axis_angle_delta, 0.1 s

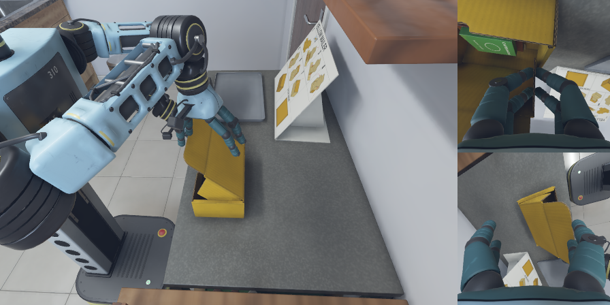R 498 -67 1114, 14 0 -99, -94 31 -14, 112, tips 19 -66 131, 19 66 131, -19 67 131, -19 -66 131. L 474 88 979, 77 2 -64, -11 99 -11, 0, tips 18 8 131, 19 -6 131, -19 -6 131, -19 8 131. Base. Camera 586 -464 1494, -8 69 -72, 100 8 -4

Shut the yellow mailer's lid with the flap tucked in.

right position: 1.7 4.2 -0.4; rotation: -0.11 -0.02 0.99 9.6; index: 0.0 0.0 0.0; middle: 0.0 0.0 0.0; ring: 0.0 0.0 0.0
left position: 0.0 0.0 0.0; rotation: -0.54 -0.68 0.49 0.1; thumb: 0.0 -1.0 -0.4; index: 0.0 1.2 -0.6; middle: 0.0 1.4 -0.7; ring: 0.0 -1.1 -0.5
base: 0.0 0.0 0.0
